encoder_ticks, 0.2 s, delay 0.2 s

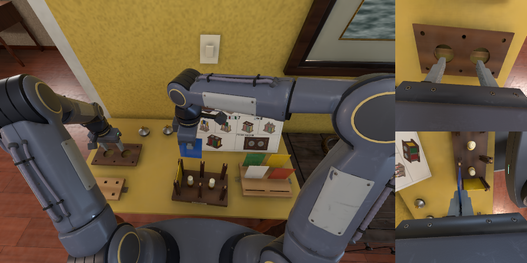R joints -27 32 26 94 -27 75 -24, 363 44 1064, 0 0 -100, -100 6 0, 2. L joints 8 35 -23 94 -7 44 -22, 457 405 872, 0 0 -100, -1 100 0, 60. Torso joints 520. Base. Camera 49 5 1528, 62 3 -78, 5 -100 0
1746,2414,2348,3115,1740,2905,1774,2,2144,2448,1786,3116,1970,2547,1803,60,520,0,0,2048

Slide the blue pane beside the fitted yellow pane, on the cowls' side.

1748,2421,2344,3126,1735,2886,1778,0,2144,2448,1787,3116,1970,2548,1802,60,520,0,0,2048
